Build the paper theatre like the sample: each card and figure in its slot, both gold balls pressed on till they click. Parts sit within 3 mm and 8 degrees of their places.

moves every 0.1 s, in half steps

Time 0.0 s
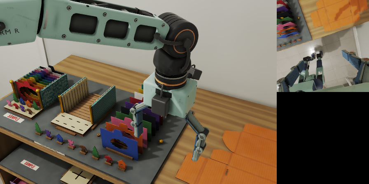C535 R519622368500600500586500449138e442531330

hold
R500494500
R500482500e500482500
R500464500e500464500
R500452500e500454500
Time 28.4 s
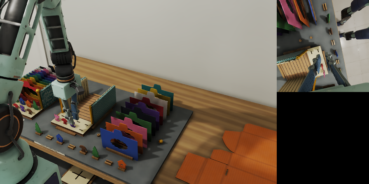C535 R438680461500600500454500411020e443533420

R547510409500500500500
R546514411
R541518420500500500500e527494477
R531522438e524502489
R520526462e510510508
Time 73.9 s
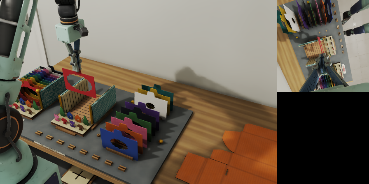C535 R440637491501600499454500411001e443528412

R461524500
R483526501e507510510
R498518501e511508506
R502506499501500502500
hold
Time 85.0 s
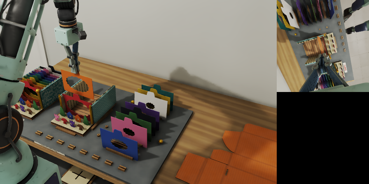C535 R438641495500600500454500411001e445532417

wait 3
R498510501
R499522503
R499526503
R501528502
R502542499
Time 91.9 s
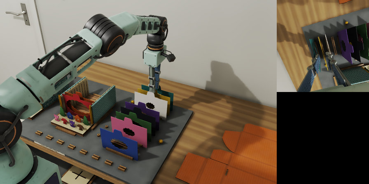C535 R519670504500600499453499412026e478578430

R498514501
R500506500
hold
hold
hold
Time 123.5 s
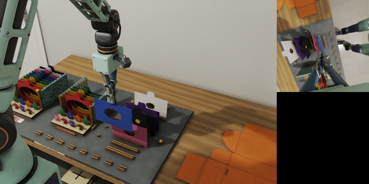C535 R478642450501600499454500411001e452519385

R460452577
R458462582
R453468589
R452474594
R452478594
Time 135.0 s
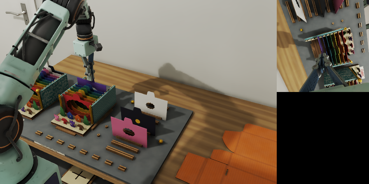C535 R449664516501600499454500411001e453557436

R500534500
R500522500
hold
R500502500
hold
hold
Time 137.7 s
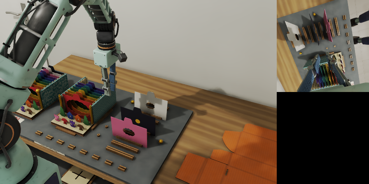C535 R476656478500600501454501411026e466535406

R562516413
R562518413
R556520420
R547524433
R529526458
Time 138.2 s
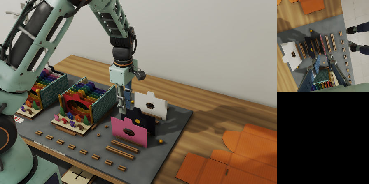C535 R491661456500600500454500411026e470532394

R514526483
R503516497
R500506500
hold
R500500500
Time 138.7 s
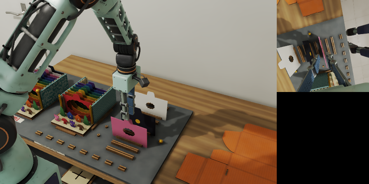C535 R493665454500600500454500411026e472533395

hold
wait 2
R498512501e512508501
R499526503e515514509
R501530502
R501522502500500500474
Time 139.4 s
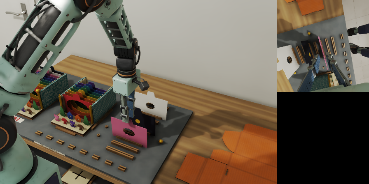C535 R493669454500600500454500411026e474535396

R497512499
R500506500
hold
hold
hold
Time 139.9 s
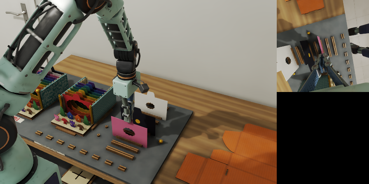C535 R492671454500600500454500411001e475536397

hold
hold
hold
hold
hold
R499480498
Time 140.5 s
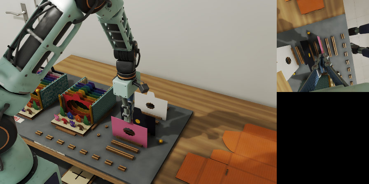C535 R492671454500600500454500411001e475536397

R498458501
R494440507
R488432517
R479430531e475480489
R470434544
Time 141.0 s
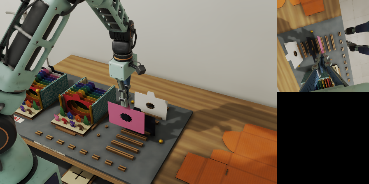C535 R489653459500600500454500411001e468530393

R463440558
R455446571
R448450578
R445456582
R445460586e490516546
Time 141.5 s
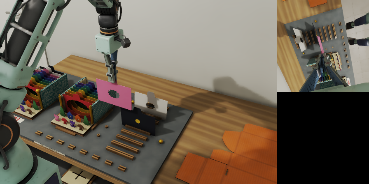C535 R476640479500600499454499411001e462530401

R445466586e492522550
R444470589e486528557
R442474590
R441478588
R445484586
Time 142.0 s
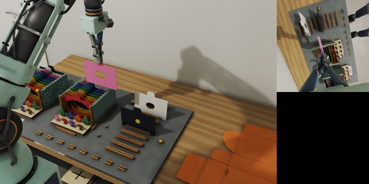C535 R461632503500600499454499411001e458538417

R448496580503500501500
R454508569
R466522555
R474532540
R486538522
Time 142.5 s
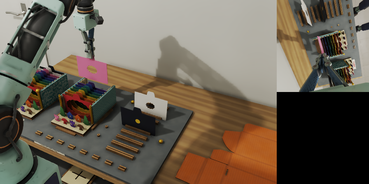C535 R451637519500600499454499411001e451550432

R495534509e507516510
R499522503
hold
hold
hold
hold
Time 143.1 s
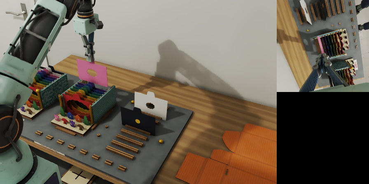C535 R450641519500600500454500411001e452552433

hold
hold
R503508501
R503516503
R503516503
R501512502
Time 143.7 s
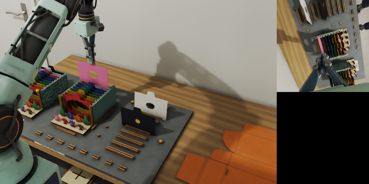C535 R451644520500600500454500411001e453553434

R500514500
R499524498
R500540500
R500558500
R500572500
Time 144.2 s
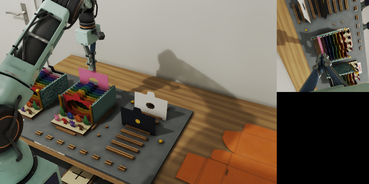C535 R451654519500600500454500411001e453556436

R500578500
R500568500e508532514
R500554500e507526510
R500536500e501516508
R500520500e501510506
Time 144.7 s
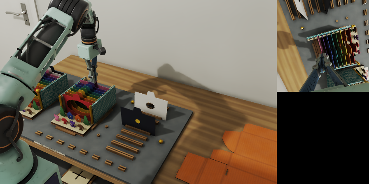C535 R451669520500600500454500411001e454563439

R500510500e502506504
Re501502502
hold
R502502499500500500500
hold
R503502503
R504500505500500500510
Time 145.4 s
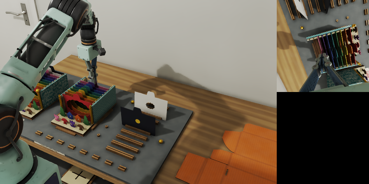C535 R451670520500600500454500411001e454564439

R504500505500500500506
hold
hold
hold
hold
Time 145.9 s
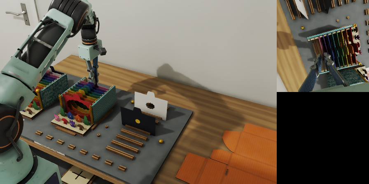C535 R451670520500600500454500411012e454565440

hold
hold
R500482500
R500464500
R504448498
R511444495500500500514
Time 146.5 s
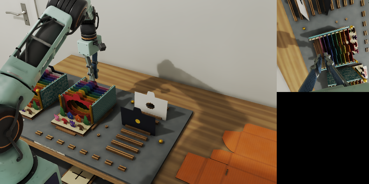C535 R452663520500600500454500411012e454561438

R526456490
R543476483e526488480
R566494477
R585502468
R592506465
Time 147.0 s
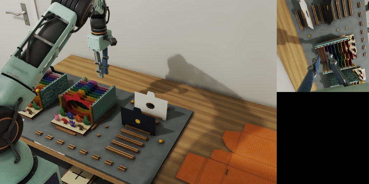C535 R465657515500600500454500411026e461557432

R594506466
R594506466
R595506464e546506471
R594506464e547512472
R594506464
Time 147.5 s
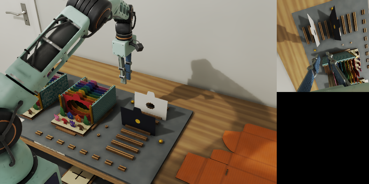C535 R491658505500600500454500411026e472558425

R594508466
R592508465
R575510473
R560516477
R534522487
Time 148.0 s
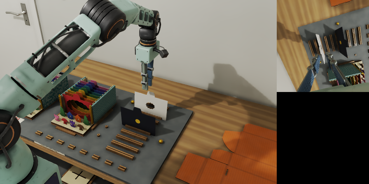C535 R513661497500600500454500411026e481563420

R514524496
R502516499
hold
R500500500
hold
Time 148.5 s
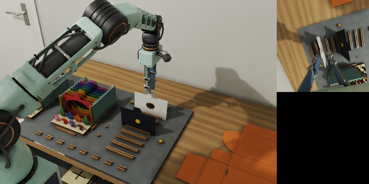C535 R515665496500600500454500411026e481565421

hold
hold
hold
R502514505
R506526508
R503530507
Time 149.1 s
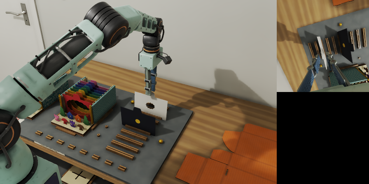C535 R515668497500600500454500411026e482567422

R501522502502500499474
R498514496
R498506495
R498502496
hold
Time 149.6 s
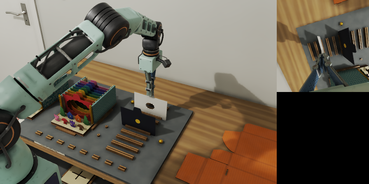C535 R515671497500600500454501411001e482568422

hold
hold
hold
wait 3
R500482500e504496494
R500460500
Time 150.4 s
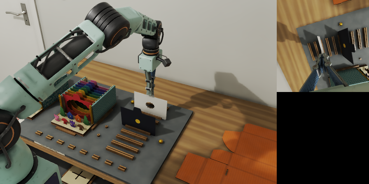C535 R515669497500600500454500411001e482567421

R495434502
R487420506
R474422510
R463432515
R450442520498500501500
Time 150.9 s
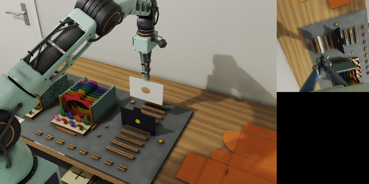C535 R510651499501600501454501411001e478558419

R440448527
R429458532e471482513
R417466535e470486516
R407476537
R402484540
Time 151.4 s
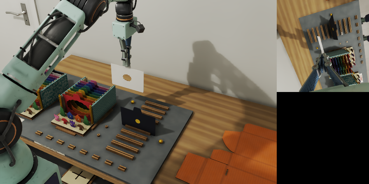C535 R487640508500600500454500411001e469553424

R399488543
R399490543
R401492543
R401494543e458516534
R413498537
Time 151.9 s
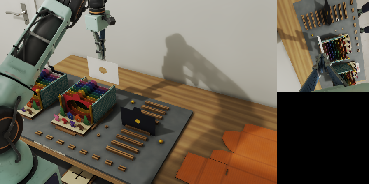C535 R463637519500600500454500411001e456554433

R434506528501500502500
R462516517
R485522507
R496516502
hold
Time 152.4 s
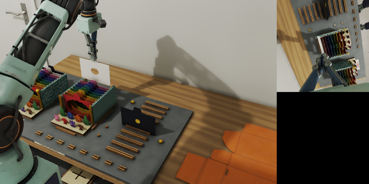C535 R453641523500600500454500411001e452557436

hold
hold
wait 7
R501510502499500498500
R500520504
R500526504
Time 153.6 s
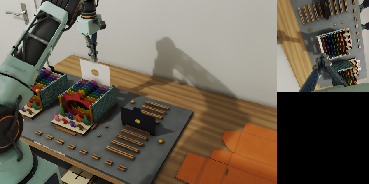C535 R453644524500600500454500411001e451558437

R501528502
R502542499
R500558500
R500572500
R500578500
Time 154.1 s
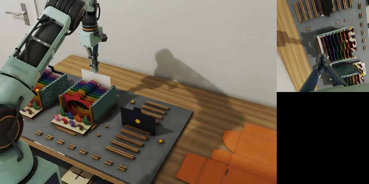C535 R453658524500600499454500411001e452563439

R500568500e510530513
R500554500
R500538500
R501522502
R501510502
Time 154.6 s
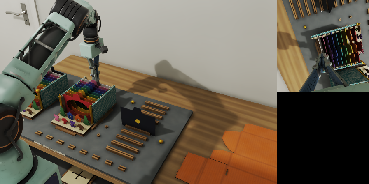C535 R453669524500600500454500411001e454568442

hold
hold
R502502504
R502500505500500500510
R503500507500500500506
hold
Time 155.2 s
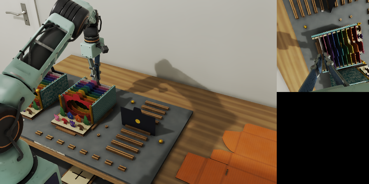C535 R453669525500600500454500411015e454569442

hold
hold
hold
hold
hold
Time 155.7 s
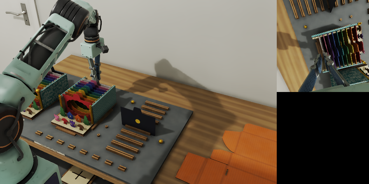C535 R453669525500600499454500411012e453569442

hold
hold
R500482500
R501462497
R503444497
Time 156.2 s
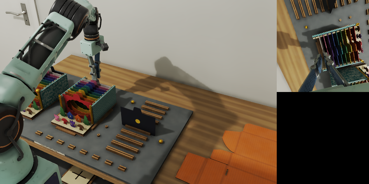C535 R453665525500600500454500411012e453567441

R506442493500500500514
R519452478
R537468459
R556484440e542456452
R566498428e548458446
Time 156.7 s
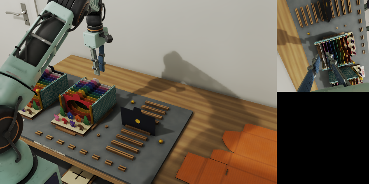C535 R461655516501600500454500411026e458556433

R570504422e544458443
R570506422e541462444
R570506422e537470446
R572506421e534474445
R570506422e533476446
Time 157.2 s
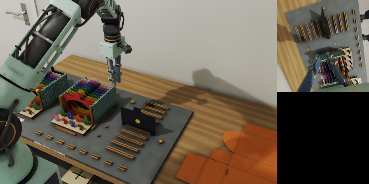C535 R480656495500600500454500411026e469546417

R570506422e529478447
R570508422e527482448
R569512425e526488451
R561520435e525494463
R547526448e522502475
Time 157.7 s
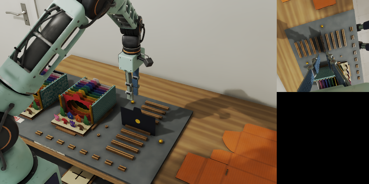C535 R498659475500600500454500411026e477542404

R528532470e517510490
R512530488
R504518498
hold
hold
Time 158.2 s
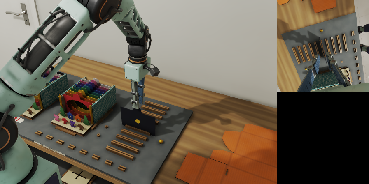C535 R502665471500600500454500411026e479544403

hold
hold
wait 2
R497514499
R496528500
R498530501
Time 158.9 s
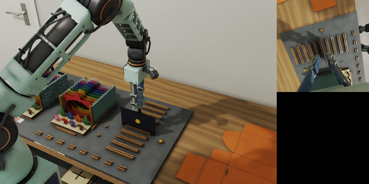C535 R501668471500600500454500411026e480545404

R501522502500500500474
R501514502
R502508505
hold
hold
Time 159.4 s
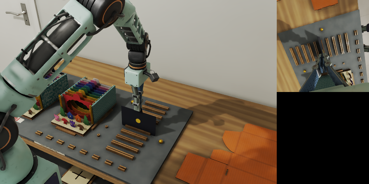C535 R502671472500600499454499411001e481547406

hold
R500480500
R500460500
R495438504
R490428511e482472484
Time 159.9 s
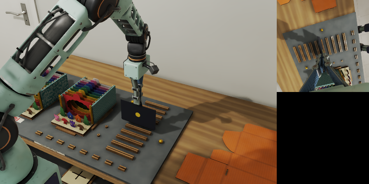C535 R501661473500600500454500411001e478543404

R481426522e480476489
R476432529e478480501
R464438542e474486512
R458444552e474492520
R448450561e474500529
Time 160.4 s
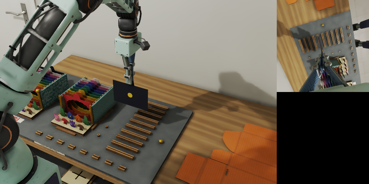C535 R492644483500600500454500411001e472539405

R443456568e475506537
R437462574e474512545
R434468578e473518552
R432474579502500499500e470524555
R431478581
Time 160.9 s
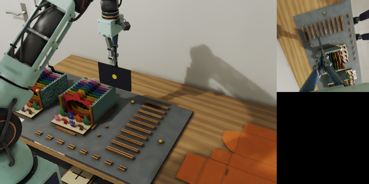C535 R475635503500600499454500411001e465543417

R431482581
R433488581
R435498575
R443508568
R456520553
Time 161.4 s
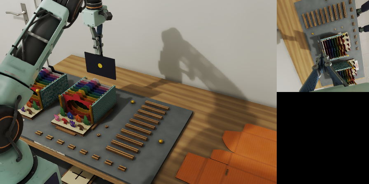C535 R458634523501600500454500411001e453555435

R468530541
R484534523
R493532510
R498520501
hold
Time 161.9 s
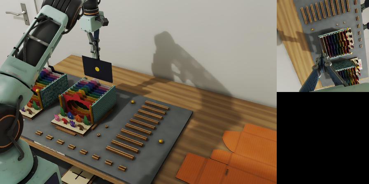C535 R455641527501600500454500411001e450562440

R500500500
hold
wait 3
R500510500
R500520500501498502500
R500526500
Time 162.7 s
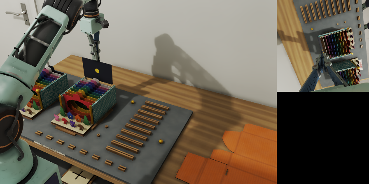C535 R455644527500600500454500411001e450562440

R500528500e512512503
R500542500
R503560501
R501574502
R500578500
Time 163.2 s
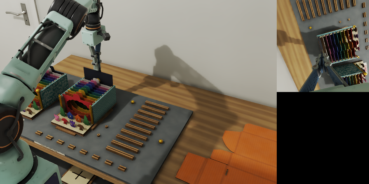C535 R455659527500600500454500411001e453567441

R500570500
R500554500
R500536500
R500522500
R500510500
